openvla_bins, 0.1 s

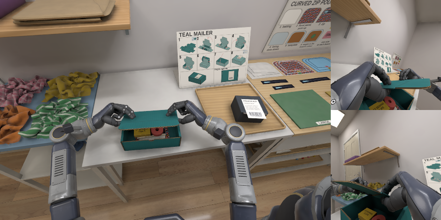R 16 18 592, -92 20 34, -20 -98 4, 2, tips 13 32 124, 22 47 123, 7 50 125, -10 43 56, -22 42 51. L -130 28 581, 96 23 18, -18 95 -24, 5, tips 10 -31 124, 22 -46 122, 6 -55 126, -10 -43 56, -22 -42 51. Base. Head -7 49. Camera 1412, 0 -66 -75

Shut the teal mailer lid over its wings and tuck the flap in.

128 128 128 128 128 128 0 128 122 130 128 131 129 129 132 130 128 128 128 128 128 128 128 128 128 128 128 128 0 128 128 128 128 128 128 128 128 128 128 128 128 128 128 128 128 128 128 128 128
